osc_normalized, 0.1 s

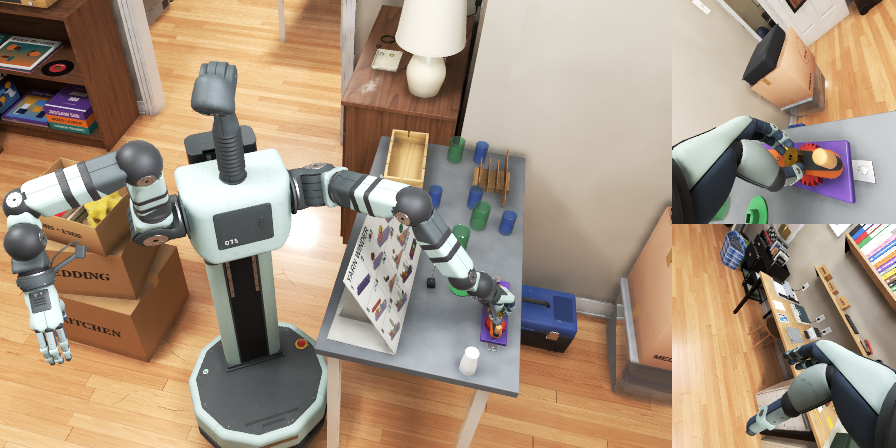R 382 -410 406, 0 0 -100, 100 0 0, 81, tips 13 -10 103, 18 89 104, 3 90 105, -11 90 102. L 420 617 67, 0 1 -100, 18 -98 -1, 23, tips 15 -22 103, 20 -57 105, 4 -59 105, -8 -36 48. Base. Camera 1174 -143 1382, -66 25 -71, 33 94 1

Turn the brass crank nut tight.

[0.000, 0.000, 0.000, 0.000, 0.000, 0.000, -1.00, 0.000, 0.000, 0.000, 0.000, 0.000, 0.000, 0.000, 0.000, 0.000, 0.000, 0.000, 0.000, -0.006, -0.001, 0.001, 0.000, 0.000, 0.000, 0.46, 0.000, 0.000, 0.000, 0.000, 0.000, 0.000, 0.000, 0.000, 0.000, 0.000, 0.000, 0.000, 0.000, 0.000, 0.000]
